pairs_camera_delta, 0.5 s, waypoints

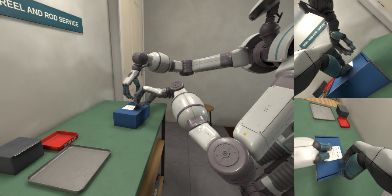R -85 -15 996, 22 90 37, -85 36 -37, 18, tips 22 39 152, 30 77 154, 6 78 154. L -51 33 919, -66 71 25, 68 71 -18, 0, tips 22 -49 152, 29 -65 154, 5 -64 154. Base. Camera 1211, -1 -96 -27

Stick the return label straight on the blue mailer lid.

R: position x=-22 y=+27 z=-35 rotation rx=+0.3 ry=-4.4 rz=-0.8 grip=+4 thumb thumb_x=+0 thumb_y=-2 thumb_z=+0 index index_x=+0 index_y=+2 index_z=+0 middle middle_x=-1 middle_y=+1 middle_z=+1 | L: position x=+0 y=+0 z=+0 rotation rx=+0.1 ry=+0.1 rz=+0.0 thumb thumb_x=+3 thumb_y=-16 thumb_z=-6 index index_x=+0 index_y=+9 index_z=-4 middle middle_x=+1 middle_y=+5 middle_z=-2 | base forward=+0 left=+0 turn_left=+0.0
